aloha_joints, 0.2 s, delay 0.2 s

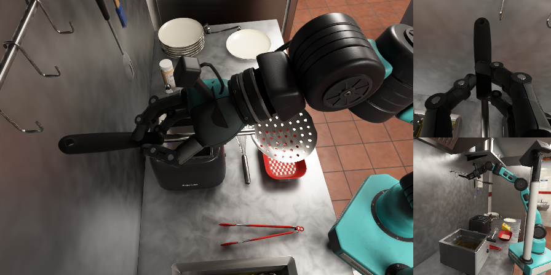R joints -48 18 49 -1 46 81, 436 465 1495, 61 69 -40, 78 -60 16, 14, tips 0 -13 122, 19 -1 118, 0 16 124, -19 0 119. Camera 240 542 1792, 40 -35 -85, -74 -67 -7
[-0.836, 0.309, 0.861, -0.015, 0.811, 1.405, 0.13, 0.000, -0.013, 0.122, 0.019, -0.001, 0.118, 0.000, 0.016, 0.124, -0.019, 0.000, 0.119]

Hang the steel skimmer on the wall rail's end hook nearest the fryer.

[-0.872, 0.354, 0.771, 0.074, 0.774, 1.498, 0.00, 0.000, 0.003, 0.115, 0.019, 0.000, 0.118, 0.000, -0.008, 0.113, -0.019, -0.003, 0.118]
